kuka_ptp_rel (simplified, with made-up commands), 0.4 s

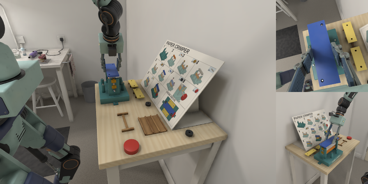R joints 9 24 22 129 46 30 60, 391 209 152, 0 51 -86, 100 0 0, 53. Torso joints 391. Base. Camera 329 -490 399, 25 84 -49, 96 -27 2

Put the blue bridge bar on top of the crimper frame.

PTP_REL {A1 0.41, A2 1.60, A3 0.35, A4 0.11, A5 0.77, A6 -1.39, A7 -1.58}
GRIP(43.4)
